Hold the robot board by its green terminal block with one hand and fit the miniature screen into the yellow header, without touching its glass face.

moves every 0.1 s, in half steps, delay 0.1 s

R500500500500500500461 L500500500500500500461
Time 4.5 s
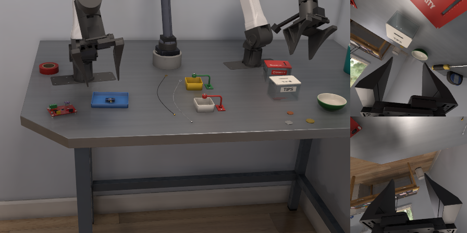C528 R466624519530584454594484532075 L606624586506575434585531543075

R488504504 L488502490500502500500
R468512513500498502500 L469504477498506498500
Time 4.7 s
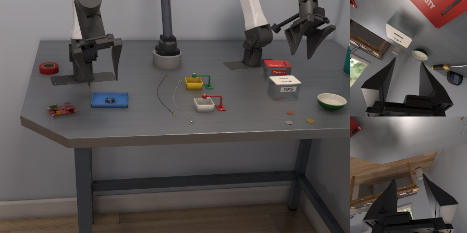C528 R466624519530584454594484532056 L606624586506575434585531543051

R441522528500494506500 L443506462496516496500
R415532541500488510500 L422506453494526492500
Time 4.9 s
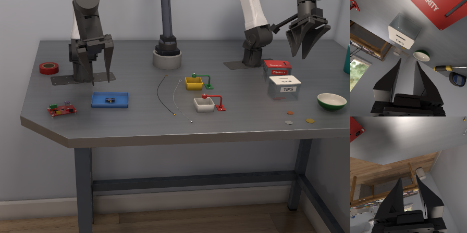C528 R464625520529584454594484531036 L604624585504575434586531541036

R398540550499480514500 L414506451490534488500
R388548556501474518500 L412506457488540486500
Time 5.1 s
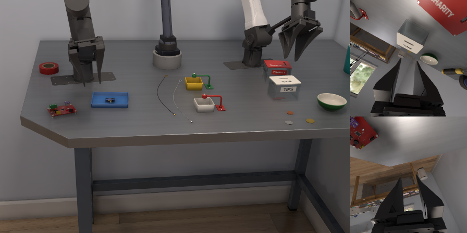C528 R456627523527584453595487530036 L596625582498575434590531532036

R386552558501470520500 L417506465488542486500
R390552558501466520500 L421504469486544487500
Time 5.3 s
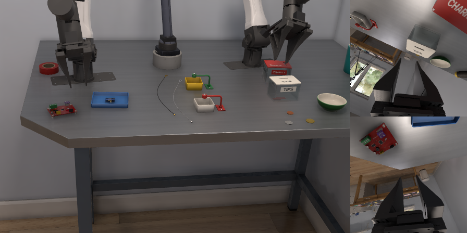C528 R447631527524586454594491532036 L588626579492574433594529520036

R400552554501466518500 L421502473485546485500
R418550547501468514500 L421502477485550485500
